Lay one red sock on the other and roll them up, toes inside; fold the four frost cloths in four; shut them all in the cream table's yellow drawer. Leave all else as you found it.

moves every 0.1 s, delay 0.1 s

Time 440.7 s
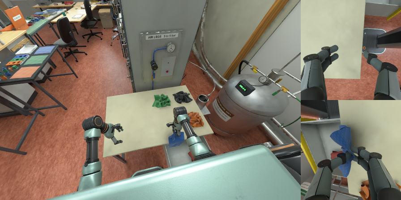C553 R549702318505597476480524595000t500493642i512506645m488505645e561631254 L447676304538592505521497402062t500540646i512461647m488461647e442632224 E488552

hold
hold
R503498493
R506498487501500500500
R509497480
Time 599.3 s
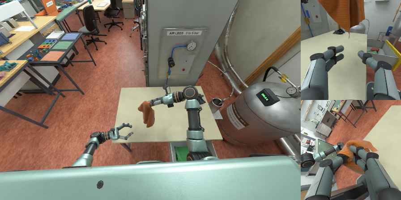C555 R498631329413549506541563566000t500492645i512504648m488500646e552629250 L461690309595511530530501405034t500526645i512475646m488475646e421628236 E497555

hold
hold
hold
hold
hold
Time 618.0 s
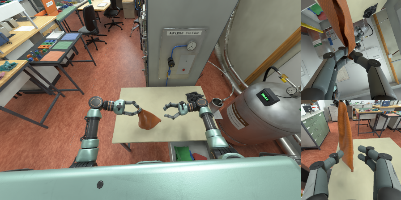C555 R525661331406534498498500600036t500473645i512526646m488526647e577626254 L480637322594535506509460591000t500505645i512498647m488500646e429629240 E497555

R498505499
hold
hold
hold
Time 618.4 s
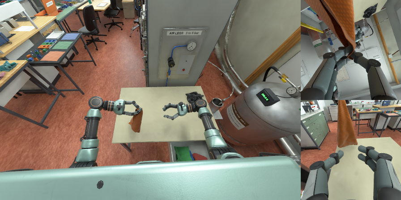C555 R525663331406534498498500600035t500473645i512525646m488525646e576626254 L480637322594535506509460591000t500505645i512498647m488500646e429629240 E497555

hold
hold
hold
hold
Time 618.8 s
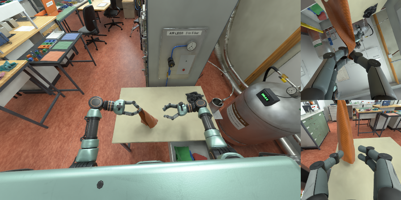C555 R525663331406534498498500600035t500473645i512525646m488525646e576626254 L480637322594535506509460591000t500505645i512498647m488500646e429629240 E497555

R507502498
R514505498500500501500
R520509498500500502500
R521512498500500502500
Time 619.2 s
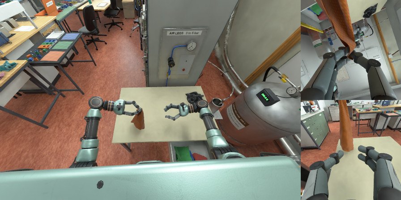C555 R529665331406533498498500600035t500473645i512525646m488525646e578625254 L481637322594535506509460591000t500505645i512498647m488500646e429629240 E497555

R515514496500500503500
R508515495500501503500
R502517493500502503500
R499518492500503503500
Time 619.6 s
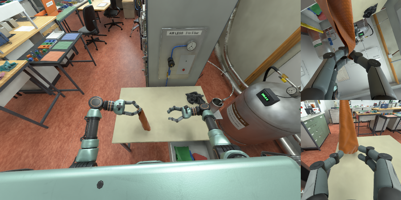C555 R534671329404529499499500600035t500473645i512525646m488525646e580624256 L480637322594535506509460591000t500505645i512498647m488500646e429629240 E497555

R498520490500504503500
R497521489500504503500
R495523488500504504500
R493523488501504504500
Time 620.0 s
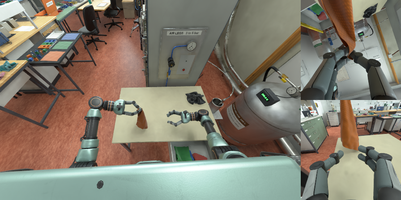C555 R533680326403525504504500600035t500473645i512525646m488525646e579625256 L480637322594535506509460591000t500505645i512498647m488500646e429629240 E497555

R493519489501503502500
R494513491500502501500
R496506495500501501500
hold
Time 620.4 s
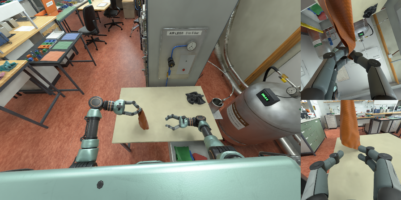C555 R531687322403521508508500600035t500473645i512525646m488525646e576626256 L480637322594535506509460591000t500505645i512498647m488500646e429629240 E497555

hold
hold
hold
hold
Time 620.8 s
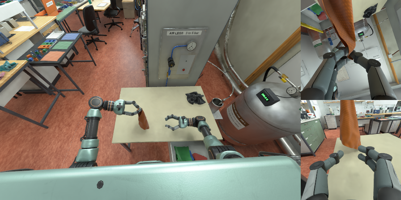C555 R530687322402521508508500600035t500473645i512525646m488525646e576626256 L480637322594535506509460591000t500505645i512498647m488500646e429629240 E497555

hold
hold
hold
hold
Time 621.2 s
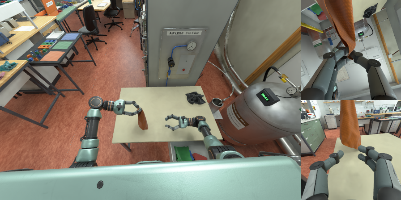C555 R530687322403521508508500600035t500473645i512525646m488525646e576626256 L480637322594535506509460591000t500505645i512498647m488500646e429629240 E497555

hold
hold
hold
hold
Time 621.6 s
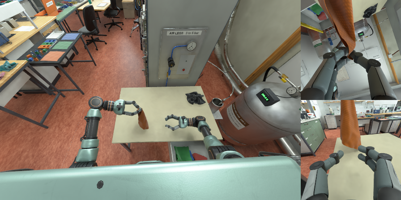C555 R530687322403521508508500600035t500473645i512525646m488525646e576626256 L480637322594535506509460591000t500505645i512498647m488500646e429629240 E497555

hold
hold
hold
hold
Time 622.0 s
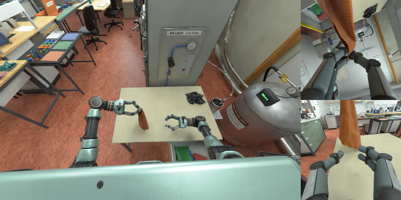C555 R530687322403521508508500600035t500473645i512525646m488525646e576626256 L480637322594535506509460591000t500505645i512498647m488500646e429629240 E497555

hold
hold
hold
hold
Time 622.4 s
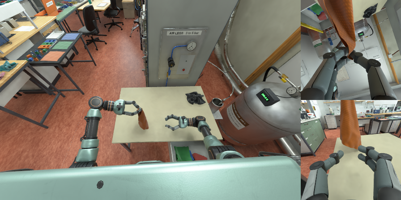C555 R530687322403521508508500600035t500473645i512525646m488525646e576626256 L480637322594535506509460591000t500505645i512498647m488500646e429629240 E497555

hold
hold
hold
hold
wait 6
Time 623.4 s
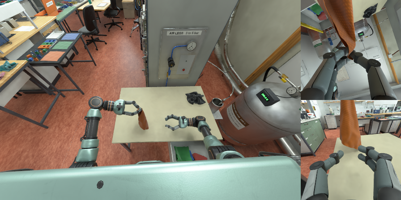C555 R530687322403521508508500600035t500473645i512525646m488525646e576626256 L480637322594535506509460591000t500505645i512498647m488500646e429629240 E497555

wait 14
R498500498500501500500 L500499501500500501500
R495500497500503500500 L500499504501500503500
R493500495500505500500 L501498508501499505500
R492500494500506501500 L502498509501499507500
R492500494500507501500 L503498510501499508500
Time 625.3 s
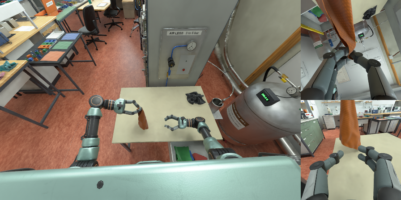C555 R529687321403521511511500599035t500473645i512525646m488525646e575627252 L481637324592538506510460591000t500505645i512498647m488500646e430629242 E497555

R492500495501507501500 L502499510501499508500
R491500494501506500500 L502498511502499508500
R491500494500506500500 L501498510501499507500
R491500494500506501500 L501498510501499507500
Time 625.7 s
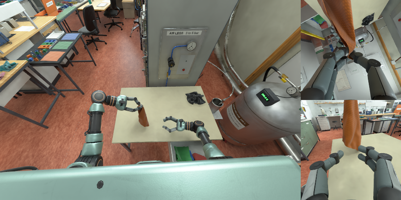C555 R526688320404520520520499598035t500473645i512525646m488525646e574628245 L481637329587548508514459590000t500505645i512498647m488500646e434628247 E497555

R491500495500507501500 L502498510501499508500
R491500495500507501500 L502498510502499508500
R492500494500506500500 L502498510502499507500
R491500494501506500500 L502499510501499507500
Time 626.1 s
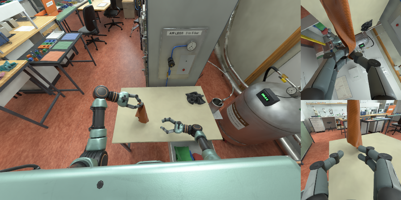C555 R522688318406519529529500596035t500473645i512525646m488525646e572630237 L482637334582557510517459590000t500505645i512498647m488500647e439627251 E497555

R491500494501506501500 L502498510501499508500
R491500495500506501500 L501499510501499508500
R491500495500507501500 L502498510502499507500
R491500495500507500500 L502499510501499507500
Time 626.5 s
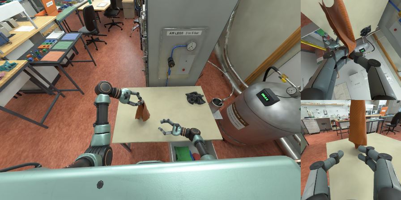C555 R519688317409518537537500593035t500473645i512525646m488525646e569630231 L483637338575565512520460589000t500505645i512498647m488499647e443626256 E497555

R491500494501506500500 L502498510501499508500
R491499495501506500500 L502498510501499508500
R491500494500506501500 L502498510502499507500
R494500496500505501500 L501499507501499505500
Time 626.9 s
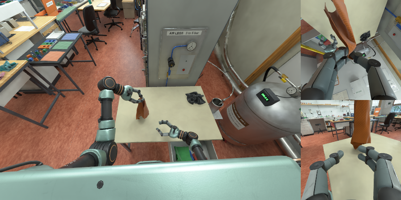C555 R515689315413518545546499589035t500473645i512525646m488525646e566630225 L484637343568572514523461589000t500505645i512498647m488499647e448623260 E497555

R495500496500504500500 L501498504501499504500
hold
hold
hold
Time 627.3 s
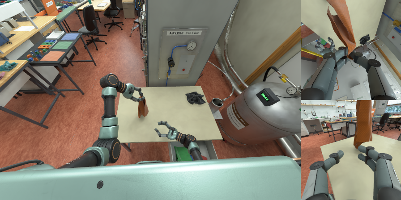C555 R513689314415518550551500586035t500473645i512525646m488525646e564630222 L484637345564576515525461589000t500505645i512498647m488499647e451622262 E497555

hold
hold
hold
hold
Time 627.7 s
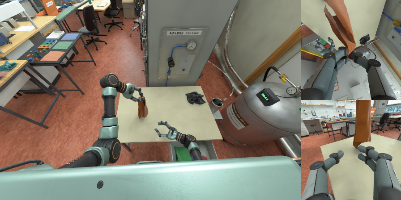C555 R513689314415518550551500586035t500473645i512525646m488525646e564630222 L484637345564576516525461589000t500505645i512498647m488499647e451622262 E497555

hold
hold
hold
hold
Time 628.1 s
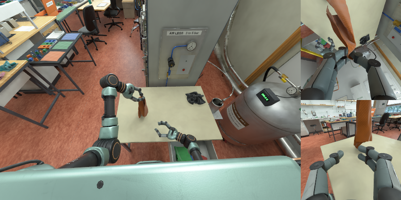C555 R513689314415518550551500586035t500473645i512525646m488525646e564630222 L484637345564576516525461589000t500505645i512498647m488499647e451622262 E497555

hold
hold
hold
hold
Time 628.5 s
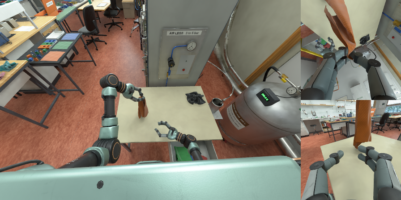C555 R513689314415518550551500586035t500473645i512525646m488525646e564630222 L484637345564576515525461589000t500505645i512498647m488499647e451622262 E497555

hold
hold
hold
hold
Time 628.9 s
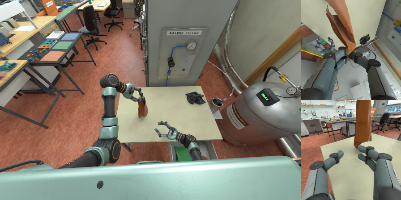C555 R513689314415518550551500586035t500473645i512525646m488525646e564630222 L484637345564576516525461589000t500505645i512498647m488499647e451622262 E497555

hold
hold
hold
hold
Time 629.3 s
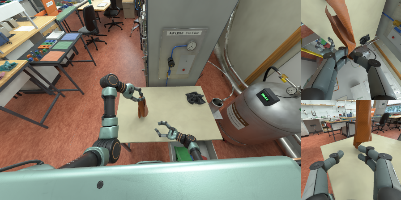C555 R513689314415518550551500586035t500473645i512525646m488525646e564630222 L484637345564576516525461589000t500505645i512498647m488499647e451622262 E497555

hold
hold
hold
hold
